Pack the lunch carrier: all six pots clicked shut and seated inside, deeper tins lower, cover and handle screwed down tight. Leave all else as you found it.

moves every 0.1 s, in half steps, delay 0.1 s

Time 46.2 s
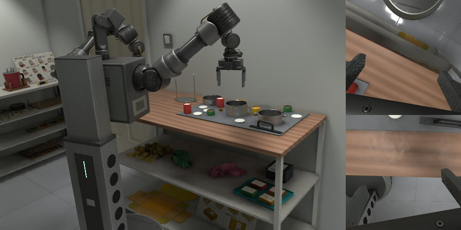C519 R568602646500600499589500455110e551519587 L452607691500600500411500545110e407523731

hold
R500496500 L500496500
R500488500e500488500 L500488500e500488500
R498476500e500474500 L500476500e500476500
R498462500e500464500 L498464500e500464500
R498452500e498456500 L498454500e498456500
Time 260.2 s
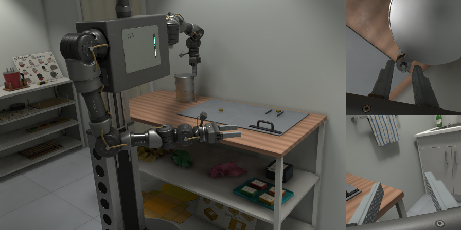C519 R562629566600500502502500400064e430627555 L532616795500600500525500597028e501526746

L508436481500502500508
L527458442500506500500e469448493
L547490404500510500500e470462495
L557512383500512500500e476484498
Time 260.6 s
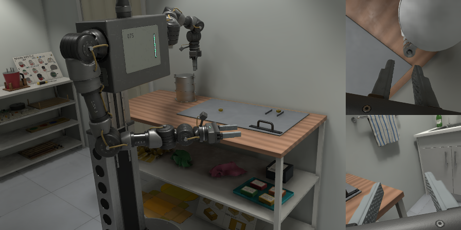C519 R562629566600500502502500400064e430627555 L536607788500600500527500596036e496516745

L559522381500512500500
L559530383498512500500
L559530383498512500500
L557530383498512500500
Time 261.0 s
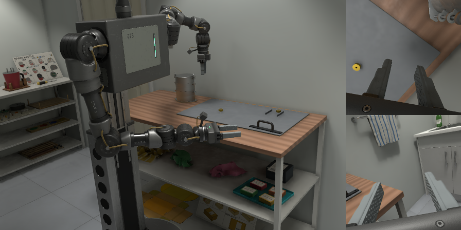C519 R562629566600500502502500400064e430627555 L548611763499600501535500594036e496518745

L557528383500512500500e546508500
L559530381500512500500e567504496
L557530383498512500500e575510493
L557530383498512500500e579526491
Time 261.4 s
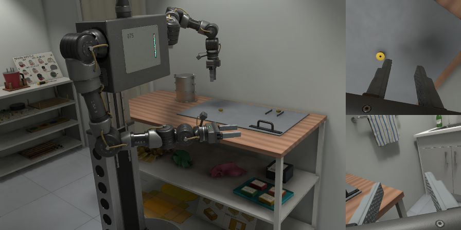C519 R562629566600500502502500400064e430627555 L559617742499600501542499591036e505520745

L559530383498512500500
L559530383498512500500
L557530385500512500500
L557530383500512500500
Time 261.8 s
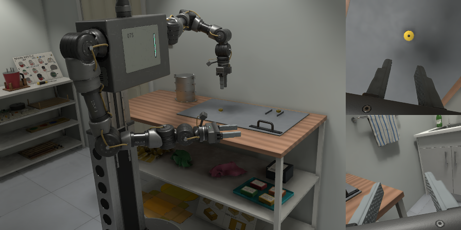C519 R562629566600500502502500400064e430626555 L572624715499600500551500586036e529526740

L557530381500512500500
L557530383500512500500
L557528385498512498500
L557528385498512498500
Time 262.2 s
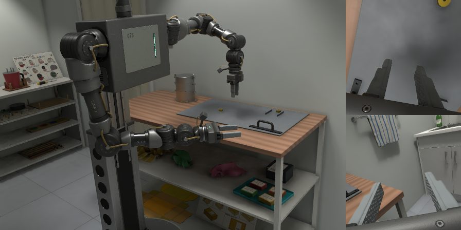C519 R562629566600500502502500400064e430626555 L584630691499600501558500581036e551533728

L557528383500512500500
L557530385500512500500
L557530385500510500500e583530403
L555528389500510500500e576524399
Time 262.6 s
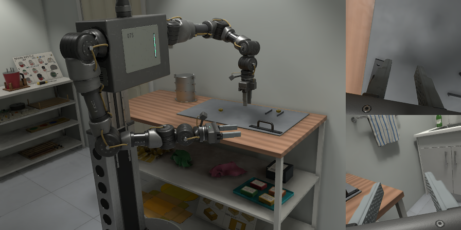C519 R562629566600500502502500400064e430626555 L596637667499600500565500576036e570541710

L552524394500510498500e563522401
L542522412500510498500e548520414
L533518429500508500500
L523512452498506500500
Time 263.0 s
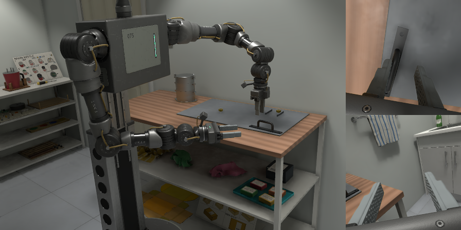C519 R562629566600500502502500400064e430627555 L606642647500600501570500572036e581545691

L515508471
L507504487
hold
hold
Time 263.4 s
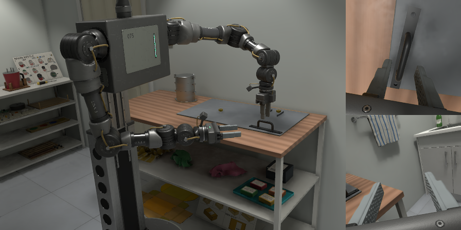C519 R562629566600500502502500400064e430627555 L609643641500600500571500570036e582546687

L498502500
L500512502
L500524502
L500530500
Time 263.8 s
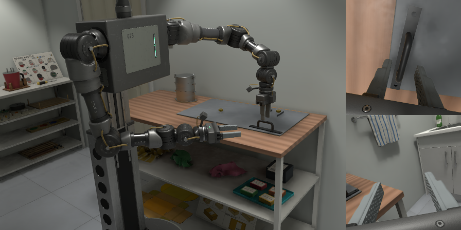C519 R562629566600500502502500400064e430627555 L609646641500600500571500570036e582547687

L500528500
L500522500
L498518500
L498510500
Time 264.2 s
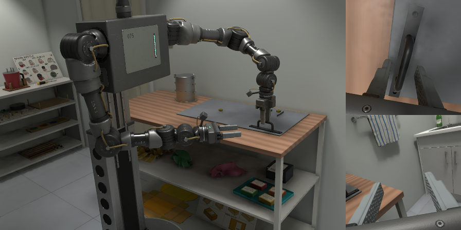C519 R562629566600500502502500400064e430627555 L609651641500600500571500570036e583550686

L500504500500500498464
hold
hold
hold
hold
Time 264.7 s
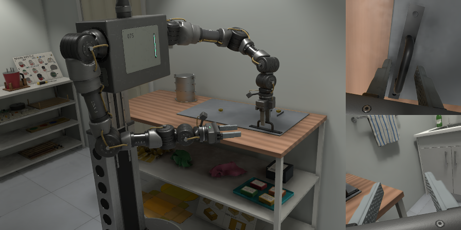C519 R562629566600500502502500400064e430627555 L609652641501600500571500570036e582550686

hold
hold
hold
L498496500
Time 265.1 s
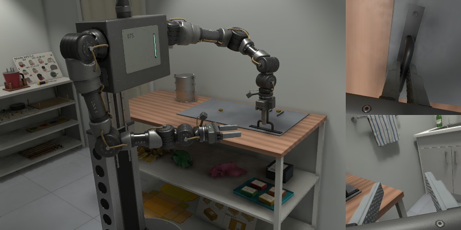C519 R562629566600500502502500400064e430627555 L609652641501600500571500570011e582550686

L498484500
L500468500
L497460506
L491460515
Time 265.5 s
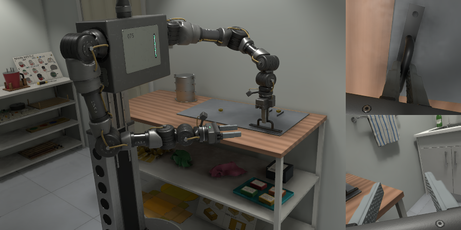C519 R562629566600500502502500400064e430627555 L609647641501600500571500570011e582547688

L476466538
L466468561500498502500
L452470588
L442470603500498500500
